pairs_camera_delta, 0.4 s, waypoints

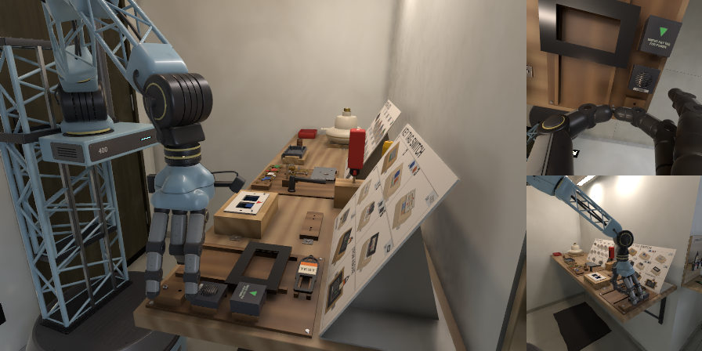R -131 144 613, 1 95 30, -10 30 -95, 1, tips 0 -15 158, 30 97 174, 0 9 160, -30 100 174. Base. Camera 384, -1 -95 -30

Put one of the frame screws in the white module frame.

position x=+30 y=-38 z=+88 rotation rx=-0.3 ry=-16.5 rz=-5.0 grip=-1 thumb thumb_x=+0 thumb_y=+4 thumb_z=-2 index index_x=+0 index_y=-3 index_z=+1 middle middle_x=+0 middle_y=-7 middle_z=-4 ring ring_x=+0 ring_y=-5 ring_z=+3 | base forward=+0 left=+0 turn_left=+0.0
